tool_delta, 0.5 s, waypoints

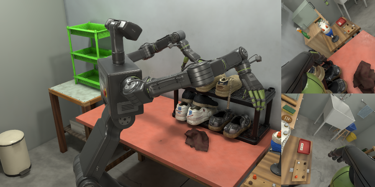R 477 595 1196, 0 100 0, 38 0 -92, 96, tips 15 -10 124, 21 104 125, 4 104 125, -13 105 122, -28 103 103. L 270 593 1632, 2 100 4, -73 -1 69, 96, tips 15 18 120, 21 -111 121, 4 -112 122, -13 -113 119, -28 -108 100. Base. Camera 1024, -2 40 92, 100 5 0

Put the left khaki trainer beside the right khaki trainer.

R500500500t500500500i500500500m500501500r500500500l500500501 L505500500500501500500i500500500m500500500r500500500l500498498 B500500500
